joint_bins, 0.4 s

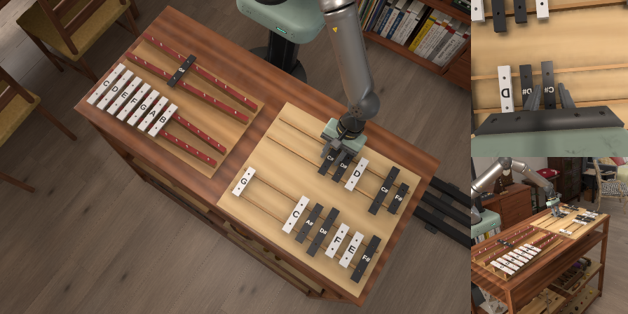R joints -49 46 11 86 -37 42 79, 450 493 887, 34 1 -94, 4 -100 0, 35. Torso joints 522. Base. Camera 900 503 1942, -26 -21 -94, -59 81 -2

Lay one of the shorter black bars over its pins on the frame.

128 128 128 128 128 128 128 30 128 128 128 128
